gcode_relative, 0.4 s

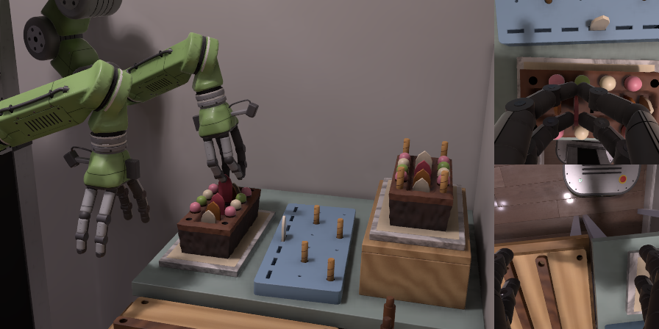R 337 -153 117, 0 0 -100, 0 100 0, 126, tips 18 -74 147, 18 74 147, -18 74 147, -18 -74 147. L 442 132 141, 26 2 -96, 8 -100 0, 0, tips 18 7 146, 18 -6 146, -18 -9 146, -18 9 146. Base. Camera 919 -1035 587, -34 89 -32, 93 36 0

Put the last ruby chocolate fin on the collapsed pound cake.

T2 G91 G1 X0.1 Y-0.4 Z-10.0
